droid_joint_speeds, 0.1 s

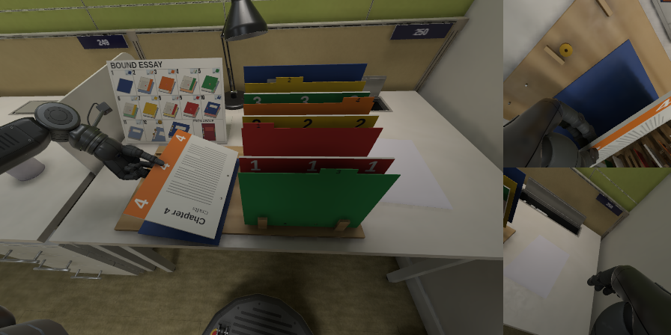R joints 35 105 18 98 105 -94 12, 369 -477 385, 0 0 -100, 100 0 0, 96, tips 15 -12 123, 21 106 124, 4 106 125, -13 107 122, -28 104 102. L joints 114 87 -109 96 133 -77 97, 427 350 129, 8 -98 -18, 3 -18 98, 1, tips 16 -40 124, 24 -55 125, 7 -55 125, -10 -43 56, -22 -42 51. Torso joints 171. Base. Head 13 40. Camera 164 19 497, 62 17 -76, 22 -98 -4

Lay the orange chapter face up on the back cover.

[0.00, 0.00, 0.00, 0.00, 0.00, 0.00, 0.00, 0.00, 0.000, 0.000, 0.000, 0.000, 0.000, 0.000, 0.000, 0.000, 0.000, 0.000, 0.000, 0.000, 0.000, 0.000, 0.000, -0.15, -0.05, -0.05, -0.06, -0.13, 0.10, -0.12, 1.00, 0.000, 0.000, 0.000, 0.000, 0.000, 0.000, 0.000, 0.000, 0.000, 0.000, 0.000, 0.000, 0.000, 0.000, 0.000, 0.000, 0.000, 0.000, 0.00, 0.00, 0.00]
